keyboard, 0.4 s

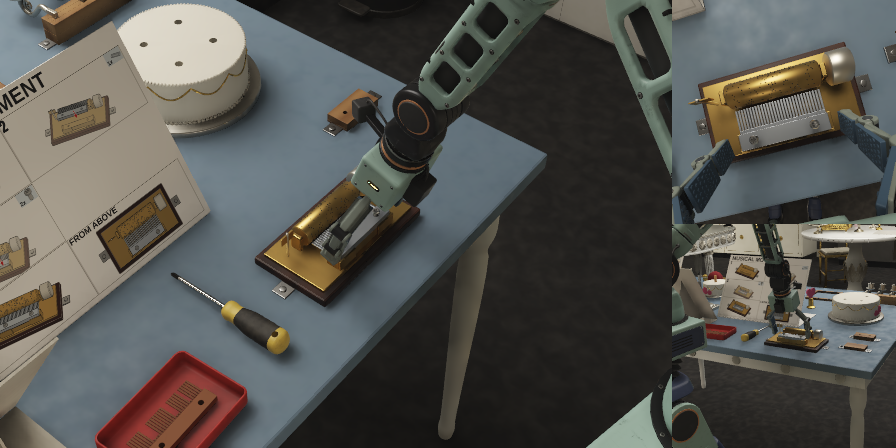R 47 1024 960, -25 95 20, 63 -1 78, 126. Base. Camera 1859, 1 73 68, 100 -1 0

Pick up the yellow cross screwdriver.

> a7 r32 s8 x26
